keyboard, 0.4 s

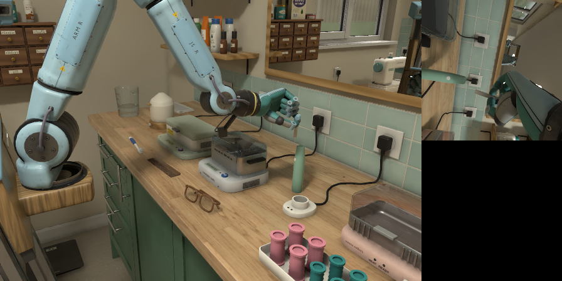R 235 265 875, 87 42 -26, 38 -22 90, 0, tips 18 35 106, 20 54 108, 6 45 63, -10 43 56, -22 42 51. Camera 483, 0 34 94, 100 0 0

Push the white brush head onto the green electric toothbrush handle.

> d14 f6 w23 k8 q8 l1 thumb 0 -1 0 index -1 1 1
